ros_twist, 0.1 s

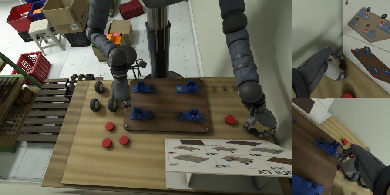R 427 -314 924, 0 0 -100, 95 -33 0, 12, tips 15 33 125, 24 61 126, 6 60 126, -10 40 66, -21 39 59. L 711 179 880, 12 -9 -99, -63 -78 0, 44, tips 15 -17 125, 23 -76 125, 6 -76 125, -10 -40 67, -21 -39 60. Camera 801 -253 1548, -51 4 -86, 25 96 -11

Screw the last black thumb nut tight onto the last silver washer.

right_twist: {linear: {x: 0.000, y: 0.000, z: 0.000}, angular: {x: 0.00, y: 0.00, z: 0.00}}
right_gripper: {position: 0.012}
right_thumb: {thumb_x: 0.000, thumb_y: 0.000, thumb_z: 0.000}
right_index: {index_x: 0.000, index_y: 0.000, index_z: 0.000}
right_middle: {middle_x: 0.000, middle_y: 0.000, middle_z: 0.000}
right_ring: {ring_x: 0.000, ring_y: 0.000, ring_z: 0.000}
right_little: {little_x: 0.000, little_y: 0.000, little_z: 0.000}
left_twist: {linear: {x: 0.000, y: 0.000, z: 0.000}, angular: {x: 0.00, y: 0.00, z: 0.00}}
left_gripper: {position: 0.038}
left_thumb: {thumb_x: 0.000, thumb_y: -0.053, thumb_z: 0.000}
left_index: {index_x: 0.000, index_y: 0.050, index_z: 0.000}
left_middle: {middle_x: 0.000, middle_y: 0.051, middle_z: 0.000}
left_ring: {ring_x: 0.000, ring_y: 0.000, ring_z: 0.000}
left_little: {little_x: 0.000, little_y: 0.000, little_z: 0.000}
